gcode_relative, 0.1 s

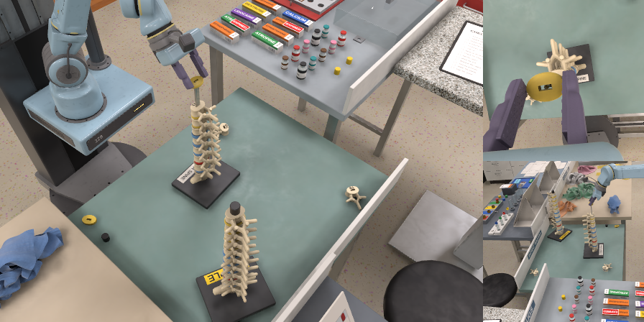R 583 -16 371, 59 -1 -81, -2 -100 0, 37. Base. Camera 1070 -514 967, -35 51 -78, 81 59 2

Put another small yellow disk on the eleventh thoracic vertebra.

G91 G1 X0.0 Y0.0 Z-6.2 A0.0 B0.0 C0.0 S0.0
